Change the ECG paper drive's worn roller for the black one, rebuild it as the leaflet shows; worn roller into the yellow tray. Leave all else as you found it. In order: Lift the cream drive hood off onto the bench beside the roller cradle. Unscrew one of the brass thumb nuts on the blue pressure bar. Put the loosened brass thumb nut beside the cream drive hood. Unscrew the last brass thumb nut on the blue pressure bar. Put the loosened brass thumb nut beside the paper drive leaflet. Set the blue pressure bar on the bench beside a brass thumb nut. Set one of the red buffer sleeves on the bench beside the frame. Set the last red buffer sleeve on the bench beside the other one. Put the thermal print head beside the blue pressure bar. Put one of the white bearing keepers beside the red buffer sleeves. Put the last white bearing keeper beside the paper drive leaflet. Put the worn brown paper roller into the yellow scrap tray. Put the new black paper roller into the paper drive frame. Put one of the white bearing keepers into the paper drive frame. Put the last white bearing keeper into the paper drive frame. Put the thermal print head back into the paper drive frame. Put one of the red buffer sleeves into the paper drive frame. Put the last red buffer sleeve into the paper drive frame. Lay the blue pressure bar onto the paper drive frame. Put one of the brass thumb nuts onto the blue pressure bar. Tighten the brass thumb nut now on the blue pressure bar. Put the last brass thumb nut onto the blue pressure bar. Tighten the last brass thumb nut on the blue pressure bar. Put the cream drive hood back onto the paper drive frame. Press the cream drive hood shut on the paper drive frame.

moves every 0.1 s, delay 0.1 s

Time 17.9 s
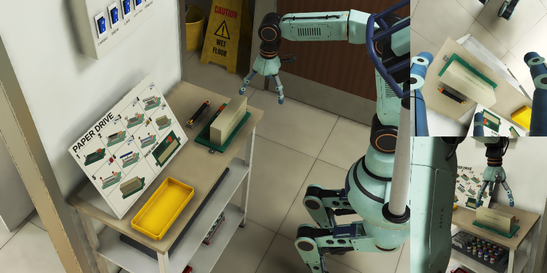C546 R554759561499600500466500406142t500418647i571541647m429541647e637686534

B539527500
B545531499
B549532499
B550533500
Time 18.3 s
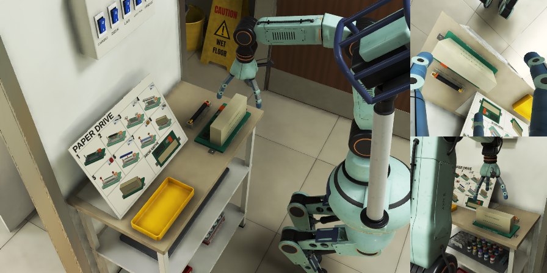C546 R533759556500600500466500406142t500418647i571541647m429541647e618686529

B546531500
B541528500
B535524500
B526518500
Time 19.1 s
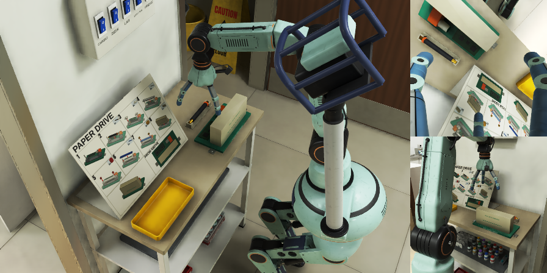C546 R501759549500600500466500406142t500418647i571541647m429541647e583686521

hold
hold
hold
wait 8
R504505504500510500500t500505500i495497500m505497500
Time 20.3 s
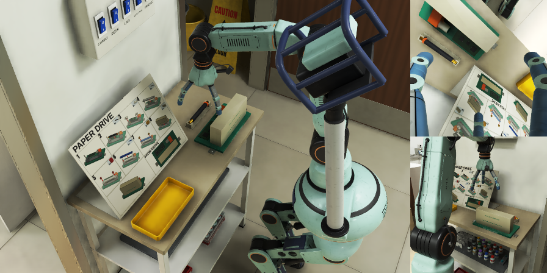C546 R502759549500600500466500406142t500418647i571541647m429541647e584686521

R509510508500522500500t500512500i490494500m510494500
R514509512500535500500t500511500i490494500m510494500
R518506516500545500500t500509499i491495499m509495499
R520505518500549500500t500506500i491495500m509495500
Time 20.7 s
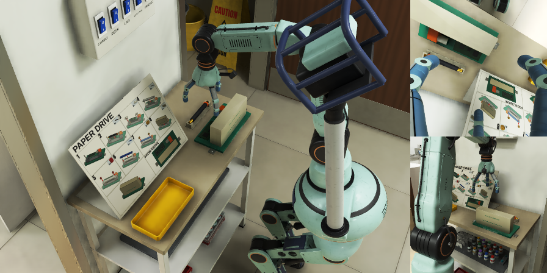C546 R505762552500600500438500421126t500429647i561535647m439535647e586686521

R521506518500552499500t500505500i490495500m510495500
R521508518500551499500t500506500i490494500m510494500
R520511518500551500500t500507500i496498500m504498500
R519518517501549500500t500508500i496498500m504498500
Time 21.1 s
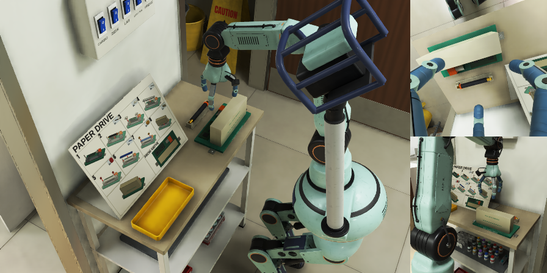C546 R515765560500600500401500487103t500437647i550529647m450529647e589685519

R518525515501544499500i499500500m501500500
R512526510500529499500t500502500i491495499m509495499
R505522505500513500500t500501500i499499500m501499500
R502513502501505500500i498499500m502499500
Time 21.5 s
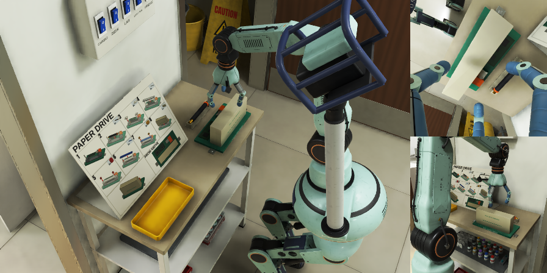C546 R522775566500600500412500547092t500444647i545527647m455527647e590685519

R501504500t500503500i503501500m497501500
hold
hold
R501511500499499500500
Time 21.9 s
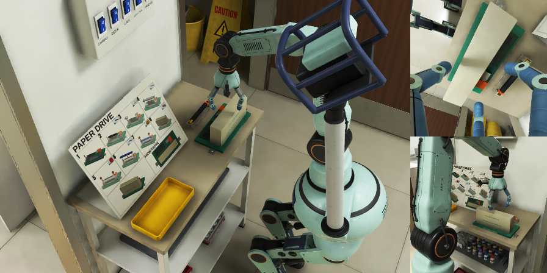C546 R522778566500600500414500551090t500446647i545526646m455526646e589685520

R502523500499498500500
R502529500
R500528499
R500522499
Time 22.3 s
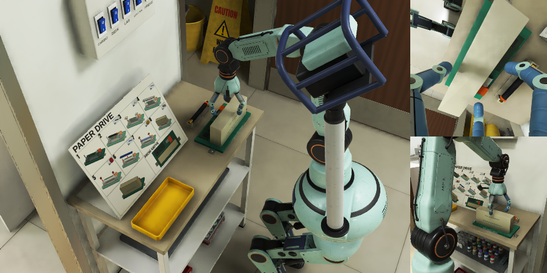C546 R523786566500600499413501550090t500447647i546526646m454526646e586686522

R500514500
R500506500
hold
hold
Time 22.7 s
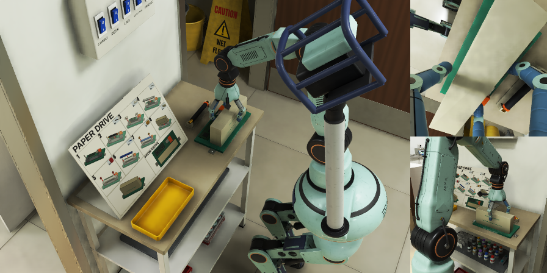C546 R523793566500600499413501550090t500447647i546526646m454526646e584686523

Rt500506500i494497500m506497500
Rt500512497i489494496m511494496
Rt500512495i489494495m511494495
Rt500511492i489493489m511494489
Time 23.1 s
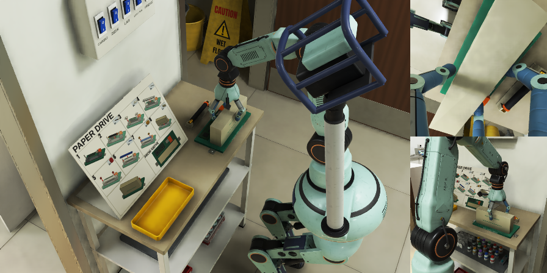C546 R523793566500600499413500550072t500456645i538522644m462522644e584686523

Rt500506496i489494489m511494489
Rt500500503i493496495m510494493
Ri503501504m510493497
Rm509494498
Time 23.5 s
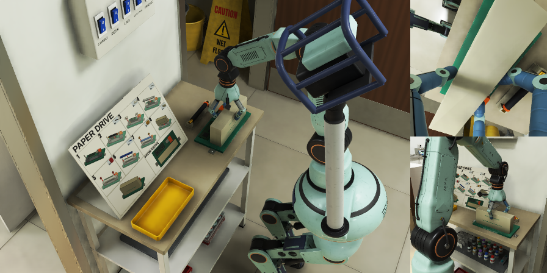C546 R523793566500600499413500550056t500456644i528517635m473517634e584686523

Rm507495498
Rt500492502m510492498
Rt500489502i496497499m506494496
Rt500503500i484491493m513490490
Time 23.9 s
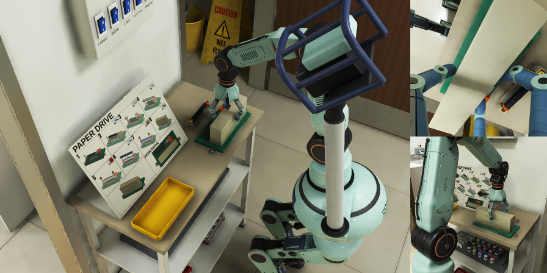C546 R523793567500600499413500549059t500451647i533519640m479515635e584686523

Rt500520497i475485487m520486483
Rt500524495i476486486m520485482
Rt500523494i486491490m514487488
Rt500527493i492491487m511487493
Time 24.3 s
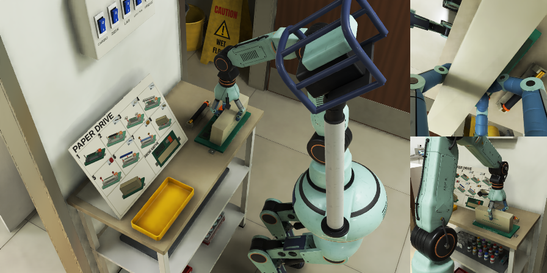C546 R523793566500600499413501550034t500452647i511511631m494510624e584686523

R500500500i494492489
R501495500m509488494
R501488499i495493494
R500480499
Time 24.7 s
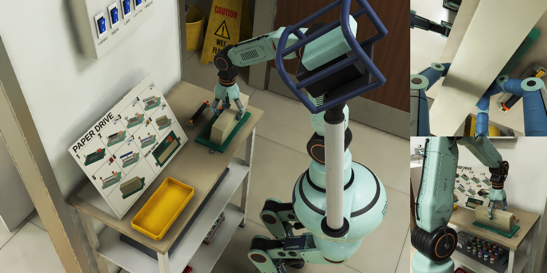C546 R523792566500600499413501550033t500452647i511510627m497510625e584686523

R500475500
R500470500
R499467500
R499466500i494494495m506487492
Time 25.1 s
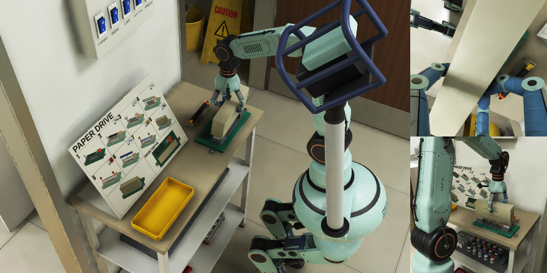C546 R523780566500600500413500550033t500452647i512510627m498510625e588685520

R498468503500498500500
R492471514500488500500
R485477526500476500500i494494497
R477488540500463500500
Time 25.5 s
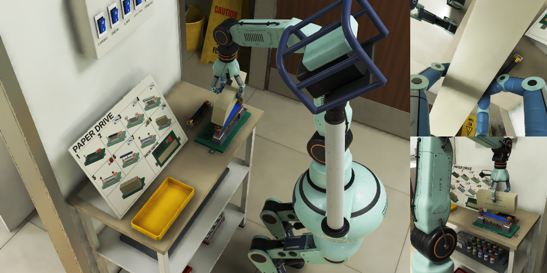C546 R521766570500600500408500538033t500452647i512510627m498510625e590685519

R471500549500454500500i495494497m506486491
R470510552500452500500
R471517551501452500500
R472524549501453500500
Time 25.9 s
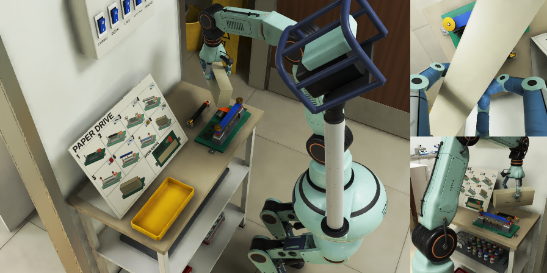C546 R509767592500600499404500470033t500452647i512510627m498510625e575691533

R473530546501456501500
R476539541501462501500i495495498m506486490
R482544532501470501500
R488544520501480501500
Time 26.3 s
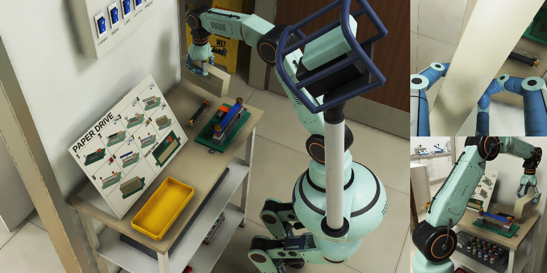C546 R498781611501600499439500421033t500452647i512510627m498510625e561704549

R495538509501491500500
R499527502i496496499m507485489
R500516500
R500508499
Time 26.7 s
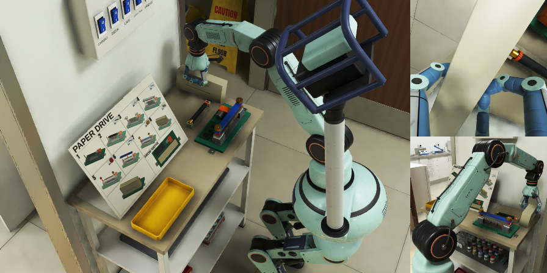C546 R496796615501600500451500413033t500452647i512510627m498510625e555712555

hold
hold
Ri497496500m507485488
R500501500t501523495i498497500m507490490
Rt500507499i499499500m502496497
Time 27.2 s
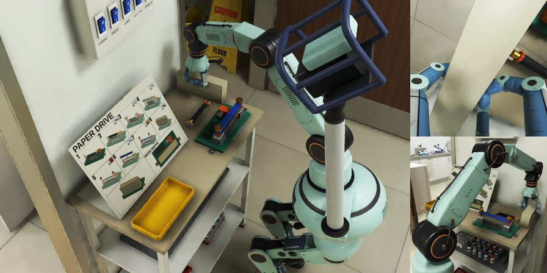C546 R496797615501600500450501413033t500452647i512510627m498510625e555712555

R500500500t500499500i501500500m499500500
Rm499500500
hold
hold
Rt500495501i506503501m493502502
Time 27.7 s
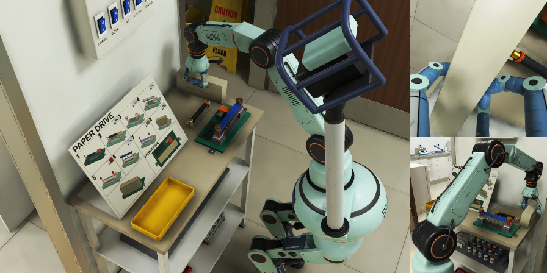C546 R496797615501600500450500413036t500450647i513510627m498510625e555712555

R500499500t500493502i507503502m492502503
R500497500t500496501i505502502m492502503
R500490500t500503499i501501501m495501502
R500481500t500507498
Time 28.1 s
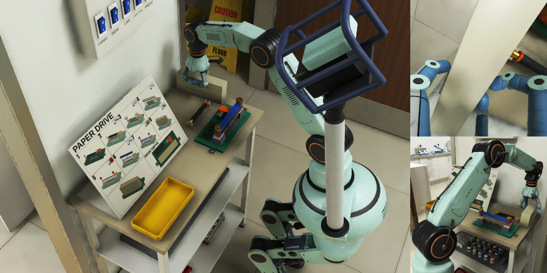C546 R496796614501600500450500413047t500444648i519513629m490513628e555712555

R501472500500504500500t500509497m501500499
R503468498500511500500t500509497m502499499
R508472495500525500500t500504498i507503504m494502501
R512477491500540500500t500496501i518509517m481508512
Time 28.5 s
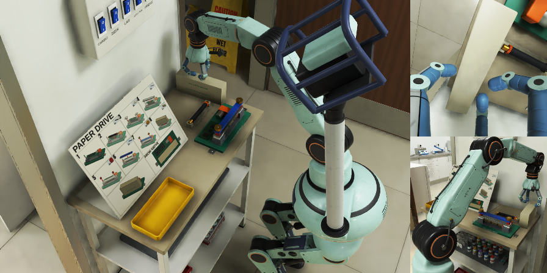C546 R497784614500600500439500421040t500455645i518513629m489513628e557709554

R514483489500548500500i518508515m474511518
R515487489500550500500i515507510m478509514
R515490489499551500500t500500501m486505507
R514492489499550500500t500503500i504502501
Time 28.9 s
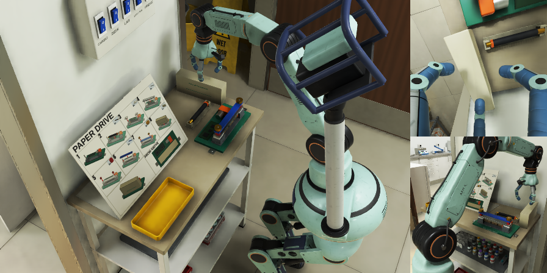C546 R503776609500600500402500482076t500451647i538522646m463523645e563702548

R514493489500550499500t500502499
R515494489500551499500t500500499
R515495489500552500500t500499500m499500500
R515496489500551500500i501500500
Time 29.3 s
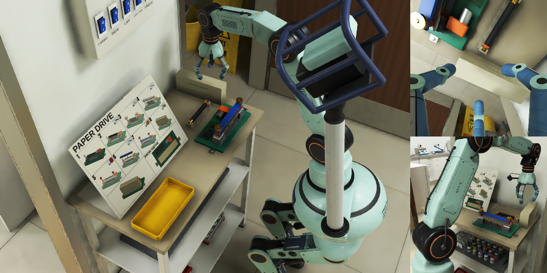C546 R510774604500600500417500556079t500452646i541524646m459524647e568697543

R515497489500550500500
R515498489500552500500
R515499489499552500500
R515500489499550500500
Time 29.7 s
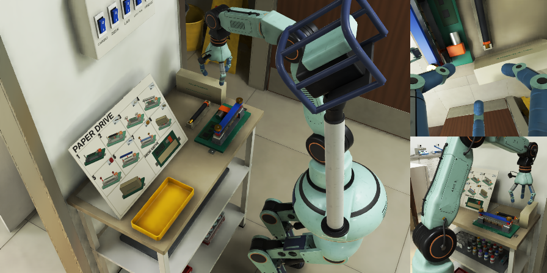C546 R516772599500600500481500598080t500452647i541524646m459524647e574693537

R515500489500550499500
R515500489500552499500
R514501489500550500500
R515503489500551500500
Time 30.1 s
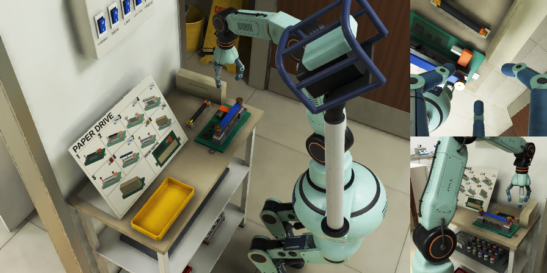C546 R523773594500600500556500583080t500452647i541524646m459524647e578690532

R515504489500550499500
R514504489500550499500
R514506489500551500500
R515508489500551500500
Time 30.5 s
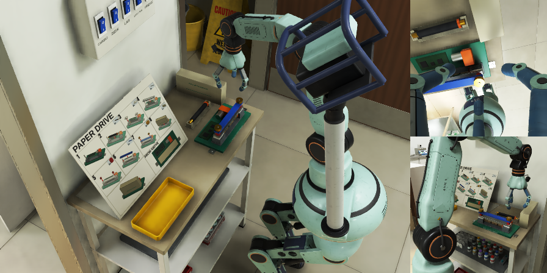C546 R529775589500600500598500521080t500452647i541524646m459524647e583687527

R515511489500549500500
R513514490500543499500
R509516493500532499500
R505517496500520500500
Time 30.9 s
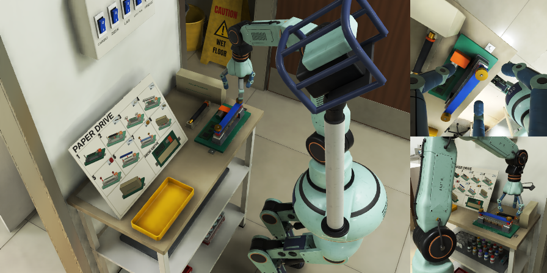C546 R535780585500600500588500453080t500452647i541524646m459524647e587686523

R502510498500509500500
R501503499
hold
hold
R500502500t500506498i495497497m505497497
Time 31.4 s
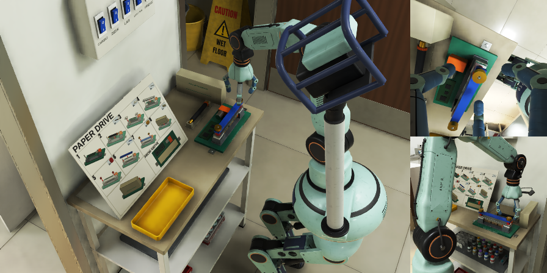C546 R536784584500600500582500442080t500452647i541524646m459524647e587686523

R500504500t500511492i490494491m510494490
R501505499t500512490i487493487m510494489
R501505498t500512489i489494490m511494490
R500505499t500510493i496498495m505497494
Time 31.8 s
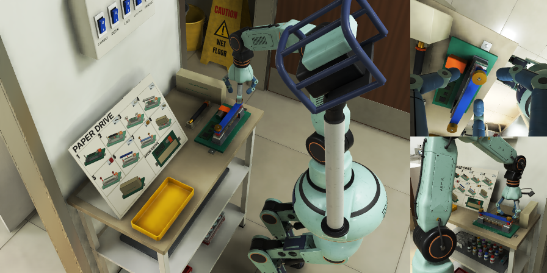C546 R536785584500600500582500442057t500463639i531518638m469518638e587686523

R500505499501499500500i497498498m503498497
R500505499i497498499m503498499
R500506499t500499504i494497498m506497498
R500510499t500493505i498499500m502499500
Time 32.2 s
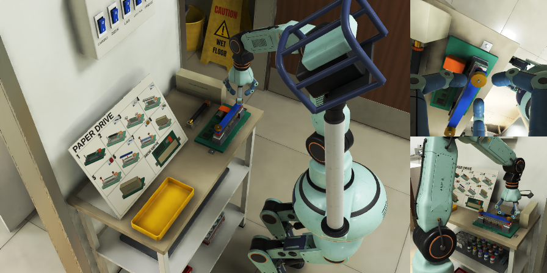C546 R536787583500600501582500443041t500473633i525514632m474515633e586686523

R500512500t500502498
R500512500t500503496
R500510500
R501506499
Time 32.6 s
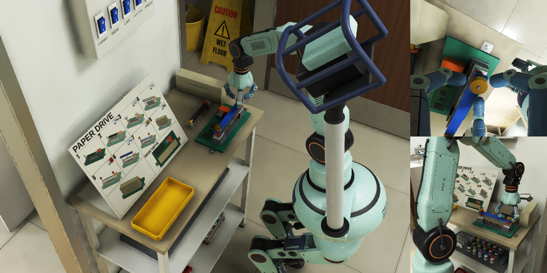C546 R536792583500600501582500443038t500472633i523513632m477514632e585686525

hold
R500500500
hold
Rt500506500i495497500m505497500
Rt500501499i498499499m502499499
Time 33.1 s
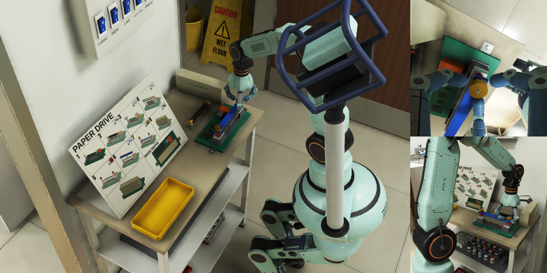C546 R536794583500600501582500443038t500473632i523513632m477514632e584687525

Rt500505498i493496497m507496497
Rt500503500i496498500m504497500
Rt500503501m503498501
Rt500502502i502501502m502498502
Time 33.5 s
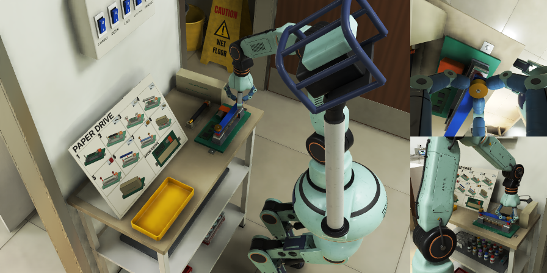C546 R536794583500600501582500443026t500478631i517510631m482510631e584687525

Rt500500499i498499499m502499499
Rt500503497i493496496m506497496
R500501500500496500500t500504497
R500500500500476500500t500505497i493496495m507496495
R499499500500454500500t500505497i492495495m508495495
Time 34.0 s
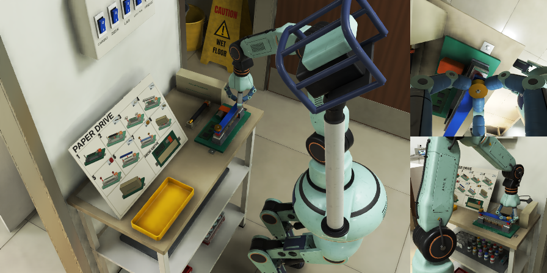C546 R536794583500600501584500445022t500480631i516509631m484509631e584687525

R499500500499445500500t500506497i491494494m510495494
R499500500499442500500t500507496i489493493m511495493
R499499500500442500500t500508496i488492492m512494492
R499499500500442500500t500508495i488492491m513493491
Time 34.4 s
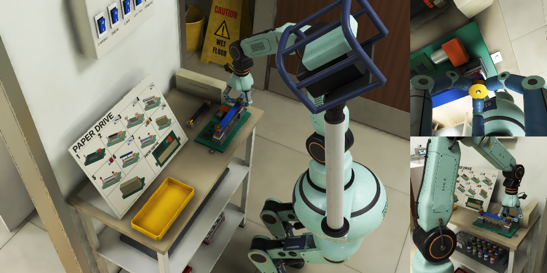C546 R536794583500600500598500520021t500481631i515509631m484508631e584687526

R499499500500442500500t500508495
R500499499500443500500
R500499499500443500500i488492492
R500499500500443500500
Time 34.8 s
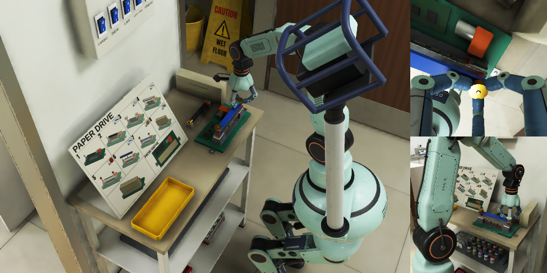C546 R536794583500600500547499588020t500481631i515509631m484508631e584687526

R500499500499442500500
R500499499499442500500
R500499499500442500500
R500499500500443500500
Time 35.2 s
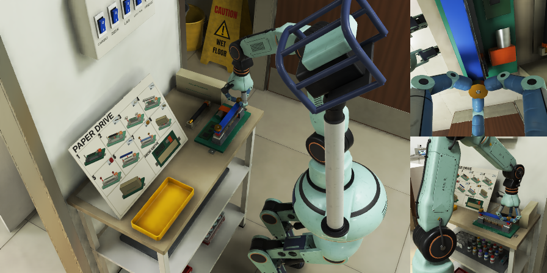C546 R536794583500600500461500592020t500481631i515509631m484508631e584687526

R500499500500442500500
R500499500500442500500
R500499500500443500500
R500499500500441500500
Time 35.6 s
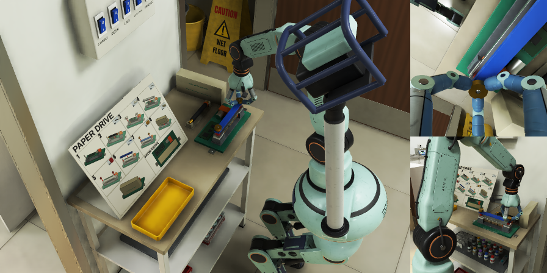C546 R536794583500600500405500530020t500481631i515509631m484508631e584687526

R500499500500443500500
R500499500500442500500
R500499500500442500500
R500499500500443500500
